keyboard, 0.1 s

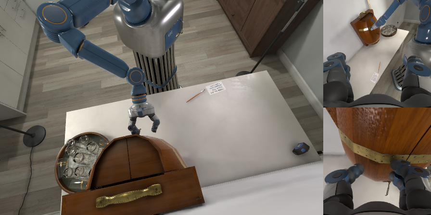R -109 621 184, 12 58 -81, -99 0 -15, 50, tips 0 -37 116, 14 34 117, -15 36 117. L 255 278 782, -50 50 -71, -75 16 64, 115, tips 0 72 116, 15 -71 117, -15 -71 117. Camera 994, -6 91 41, 100 6 0

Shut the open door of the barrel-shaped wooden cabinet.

R> d4 f7 w8 e2 index 1 1 0
